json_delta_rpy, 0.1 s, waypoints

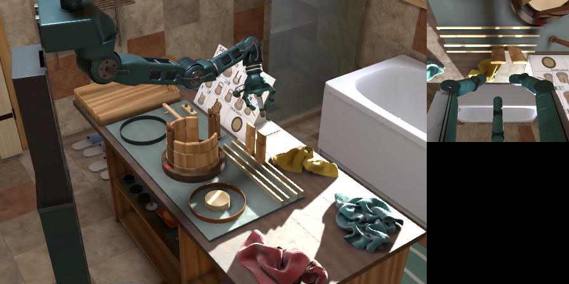R 657 145 1115, 22 6 -97, 23 97 11, 49, tips 0 -33 153, 28 16 152, -28 16 152. Base. Camera -20 -1516 2184, 23 79 -56, 96 -29 -1

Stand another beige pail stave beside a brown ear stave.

{"arm": {"position": {"x": 0.1, "y": 0.0, "z": -5.2}, "rotation": {"roll": -0.4, "pitch": -0.2, "yaw": 0.5}, "thumb": {"thumb_x": 0.0, "thumb_y": 0.1, "thumb_z": 0.0}, "index": {"index_x": 0.4, "index_y": 0.3, "index_z": -0.4}, "middle": {"middle_x": -0.4, "middle_y": 0.3, "middle_z": -0.1}}}
